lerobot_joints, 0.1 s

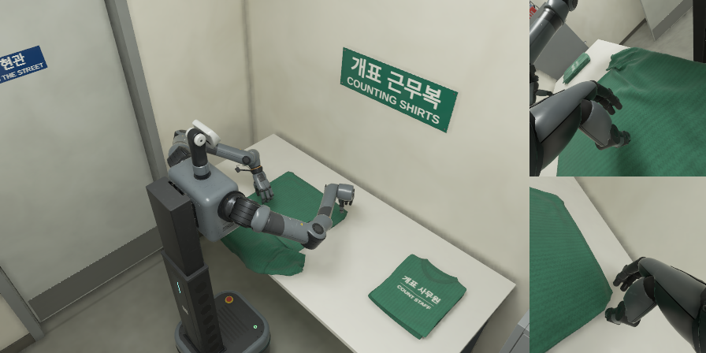R joints 42 46 -47 78 61 -48 3, 683 -218 94, -2 0 -100, 87 50 -1, 45, tips 17 16 123, 26 77 124, 6 78 124, -15 78 121. L joints 39 65 -59 120 93 -54 -50, 424 109 101, 0 0 -100, 17 99 0, 45, tips 17 -16 124, 26 -78 125, 6 -78 124, -15 -78 121. Torso joints 731. Base. Camera -606 -1173 1668, 48 58 -65, 75 -66 -4
{"right_j1.pos": 41.8, "right_j2.pos": 45.7, "right_j3.pos": -47.4, "right_j4.pos": 78.0, "right_j5.pos": 60.8, "right_j6.pos": -47.5, "right_j7.pos": 2.8, "right_grip.pos": 47, "right_thumb_x.pos": 16.6, "right_thumb_y.pos": 16.0, "right_thumb_z.pos": 123.3, "right_index_x.pos": 26.3, "right_index_y.pos": 76.9, "right_index_z.pos": 124.3, "right_middle_x.pos": 5.6, "right_middle_y.pos": 77.6, "right_middle_z.pos": 124.1, "right_ring_x.pos": -15.3, "right_ring_y.pos": 77.6, "right_ring_z.pos": 121.1, "left_j1.pos": 38.6, "left_j2.pos": 65.2, "left_j3.pos": -59.1, "left_j4.pos": 119.9, "left_j5.pos": 93.2, "left_j6.pos": -54.1, "left_j7.pos": -50.0, "left_grip.pos": 47, "left_thumb_x.pos": 16.6, "left_thumb_y.pos": -16.1, "left_thumb_z.pos": 123.5, "left_index_x.pos": 26.3, "left_index_y.pos": -77.6, "left_index_z.pos": 124.5, "left_middle_x.pos": 5.6, "left_middle_y.pos": -77.9, "left_middle_z.pos": 124.3, "left_ring_x.pos": -15.3, "left_ring_y.pos": -77.6, "left_ring_z.pos": 121.3, "t1.pos": 730.7, "forward.pos": 0.0, "left.pos": 0.0, "turn_left.pos": 0.0}

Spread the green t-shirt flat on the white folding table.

{"right_j1.pos": 42.1, "right_j2.pos": 45.3, "right_j3.pos": -47.5, "right_j4.pos": 77.2, "right_j5.pos": 61.1, "right_j6.pos": -47.5, "right_j7.pos": 2.3, "right_grip.pos": 47, "right_thumb_x.pos": 16.7, "right_thumb_y.pos": 16.6, "right_thumb_z.pos": 123.3, "right_index_x.pos": 25.9, "right_index_y.pos": 76.8, "right_index_z.pos": 124.3, "right_middle_x.pos": 5.6, "right_middle_y.pos": 77.7, "right_middle_z.pos": 124.1, "right_ring_x.pos": -14.9, "right_ring_y.pos": 77.1, "right_ring_z.pos": 121.1, "left_j1.pos": 38.8, "left_j2.pos": 64.8, "left_j3.pos": -59.1, "left_j4.pos": 119.3, "left_j5.pos": 93.4, "left_j6.pos": -54.3, "left_j7.pos": -50.2, "left_grip.pos": 47, "left_thumb_x.pos": 16.7, "left_thumb_y.pos": -16.3, "left_thumb_z.pos": 123.5, "left_index_x.pos": 25.8, "left_index_y.pos": -77.2, "left_index_z.pos": 124.5, "left_middle_x.pos": 5.6, "left_middle_y.pos": -77.3, "left_middle_z.pos": 124.2, "left_ring_x.pos": -14.9, "left_ring_y.pos": -77.6, "left_ring_z.pos": 121.3, "t1.pos": 730.7, "forward.pos": 24.4, "left.pos": 0.0, "turn_left.pos": 0.0}
